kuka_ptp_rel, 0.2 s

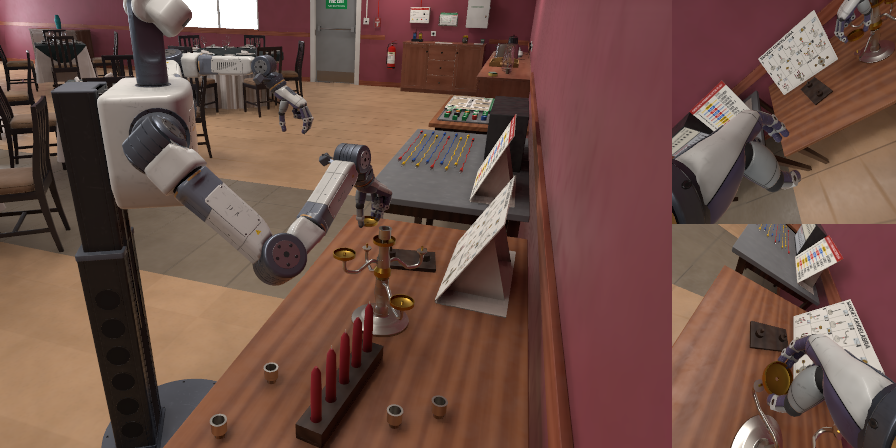R joints 44 21 -38 102 42 -84 7, 573 -57 227, 0 0 -100, 77 64 0, 49, tips 15 12 124, 24 77 125, 7 75 126, -11 43 56, -22 42 51. L joints 39 104 -32 120 106 -54 -4, 429 400 373, 0 0 -100, -91 42 0, 55, tips 15 -12 125, 24 -82 125, 6 -82 126, -10 -40 66, -21 -39 59. Torso joints 720. Base. Camera 223 -1291 769, 19 90 -40, 98 -20 2

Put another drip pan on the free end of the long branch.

R: PTP_REL {A1 -2.05, A2 0.23, A3 -0.71, A4 -0.98, A5 -1.17, A6 2.76, A7 -0.82}
R: GRIP(33.6)
